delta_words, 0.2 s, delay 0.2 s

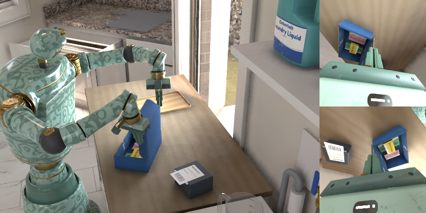R -110 863 1253, 15 97 20, -86 2 51, 2. L -29 862 1551, 2 96 -27, 100 -3 -3, 2. Base. Camera 1057, -2 49 87, 100 3 0

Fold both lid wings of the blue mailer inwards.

R left 20 down 5 away 29 tipaway 1 cw 41 close 2 L left 32 down 3 near 13 tipnear 1 ccw 41 tipleft 1 close 1 B500500500
